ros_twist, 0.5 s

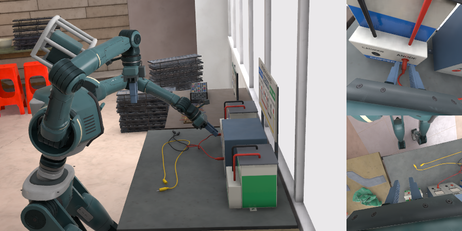R 323 -144 1209, -1 0 -100, -1 100 0, 26. L 612 412 861, 71 -1 -71, -1 -100 1, 26. Base. Camera 571 -1661 1638, -7 95 -31, 100 6 -6

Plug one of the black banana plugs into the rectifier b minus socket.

right_twist: {linear: {x: 0.067, y: 0.061, z: -0.175}, angular: {x: -0.02, y: 0.29, z: 0.23}}
right_gripper: {position: 0.026}
left_twist: {linear: {x: -0.093, y: 0.026, z: 0.054}, angular: {x: 0.00, y: 0.00, z: 0.47}}
left_gripper: {position: 0.026}
cmd_vel: {linear: {x: 0.000, y: 0.000}, angular: {z: 0.000}}
